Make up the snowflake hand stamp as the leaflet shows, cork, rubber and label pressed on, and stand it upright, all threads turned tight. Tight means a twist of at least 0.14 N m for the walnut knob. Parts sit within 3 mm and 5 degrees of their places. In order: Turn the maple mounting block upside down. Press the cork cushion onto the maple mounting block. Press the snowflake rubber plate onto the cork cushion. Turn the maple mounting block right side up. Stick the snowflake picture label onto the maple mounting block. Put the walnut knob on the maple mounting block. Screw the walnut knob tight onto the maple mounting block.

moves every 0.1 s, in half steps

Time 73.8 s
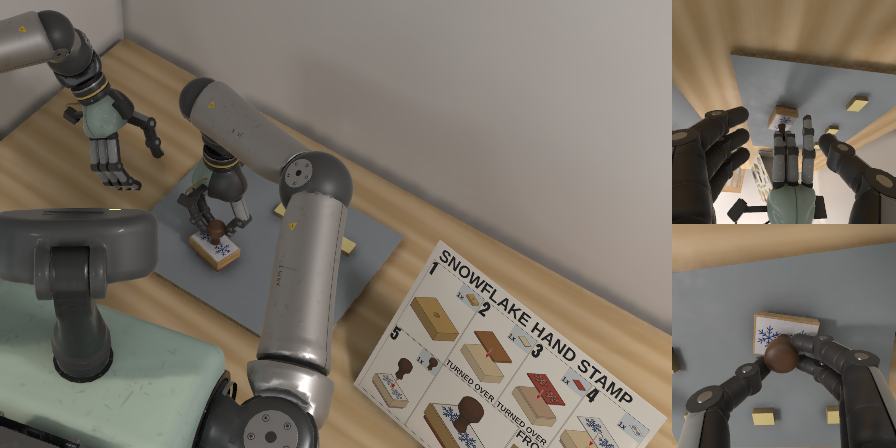C551 R493880548501600492417506555021t500479644i523516645m500518646r477578645e527786490 L458866562550582472549500587068t500544645i523458647m500458646r477458647e375784520

R513504491500614498500t500509497i500496499m500493498e534512498
R509502489500606498500t500504499i500498500m500497499e537506494
R507504489500600500500t500499500i500501500m500501500e537506494
R507504491500572500500
R505502494500532500500i500501500m500501500
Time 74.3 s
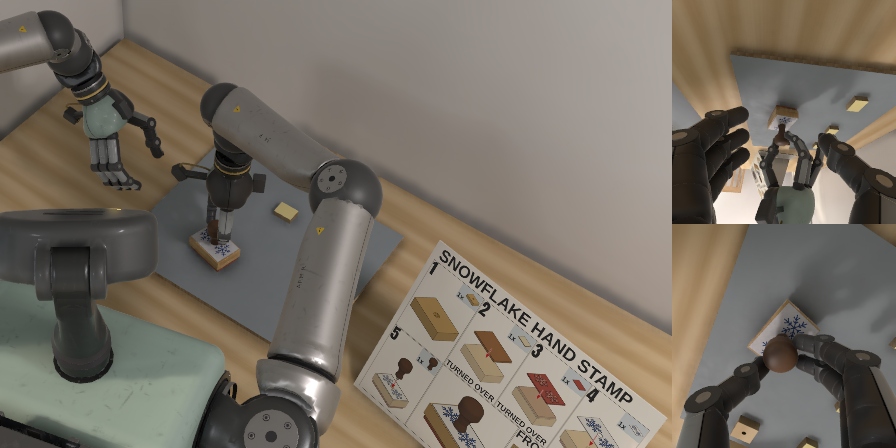C551 R496880546494600494502506600023t500478645i523518645m500518646r477578645e537788489 L458866562550582472549500587068t500544645i523458647m500458646r477458647e375784520

Rt500499500
Rt500498500i500501500m500503500
Rt500494500i500506500m500507500r500505498
R502498496502496500500t500490500i500512501m500510500r500515492
R502498498502466500500t500490500m500509500r500517491
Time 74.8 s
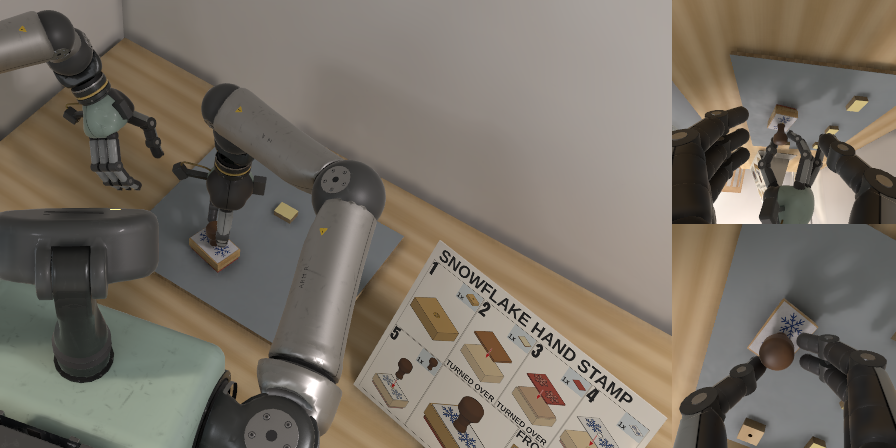C551 R496880546494600495504505600035t500472645i523523645m500525646r477583642e538788488 L458866562550582472549500587068t500544645i523458647m500458646r477458647e374784520

R500498502500428500500t500495500i500507501r500515490
R498496502500406500500r500511492
R496496502502396500500r500507494e456472499
R498496500502392500500i500501500r500505496
R498496500502392500500
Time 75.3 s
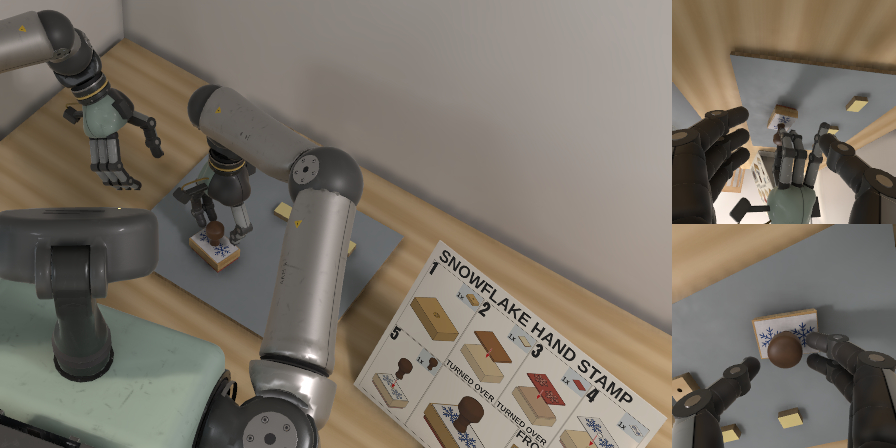C551 R495880547500600493428505569045t500467645i523530646m500530646r477600632e529781488 L458866562550582472549500587068t500544645i523458647m500458646r477458647e374784520

R498496500502392502500r500503497e474486497
R496496498502394502500r500502498e488496499
R496496498502392502500e494500501
R496496496502390502500
R495496493502392502500e498492498
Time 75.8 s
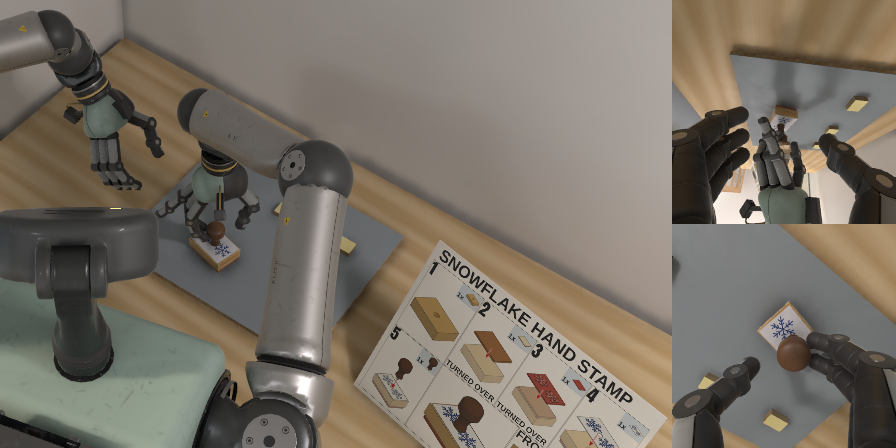C551 R494879547504600497403503476046t500467645i523530646m500531646r477601631e526777487 L458866562550582472549500587068t500544645i523458647m500458646r477458647e375784520

R495496491502390502500r500503497e502496498
R499496494502392502500e504494496
R501496494500392502500e503490494
R501498492500392502500m500500501e504492496
R501498492500392502500e508496497
